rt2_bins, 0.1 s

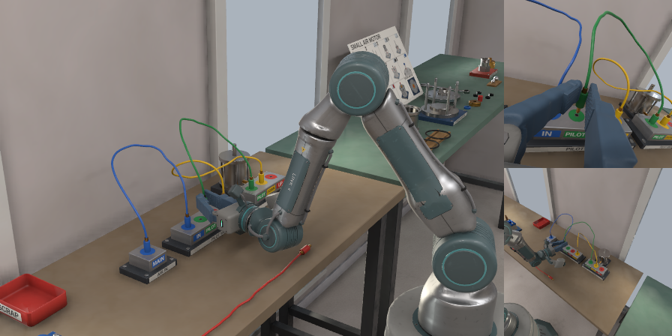R 621 -147 961, 84 -54 0, -54 -84 3, 12. Camera 169 1268 1664, 21 -90 -39, -97 -23 0

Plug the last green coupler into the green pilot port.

0 131 125 128 128 128 128 236
